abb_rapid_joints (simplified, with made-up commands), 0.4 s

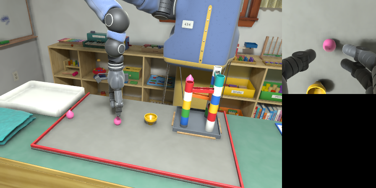R joints 114 34 -127 113 -62 9 -55, 701 -190 98, -1 0 -100, -77 -64 0, 48, tips 0 -36 176, 15 34 178, -15 34 178. Torso joints 632. Base. Camera 1354 229 548, -81 -38 -44, -44 90 3
MoveAbsJ [113.8,34.4,-126.5,113.4,-62.1,9.4,-55.0], v10, fine, tool0;
g_MoveTo 47.9;
Set_thumb [0.0,-36.1,176.2];
Set_index [15.2,34.3,177.8];
Set_middle [-15.2,34.3,177.9];
Set_torso [631.6];
Set_base [0.0,0.0,0.0];

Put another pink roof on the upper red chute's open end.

MoveAbsJ [112.8,34.7,-125.6,113.4,-62.8,8.4,-55.2], v10, fine, tool0;
Set_thumb [0.0,-36.2,176.2];
Set_index [15.2,34.4,177.7];
Set_middle [-15.2,34.4,177.9];
Set_base [0.0,0.1,0.0];
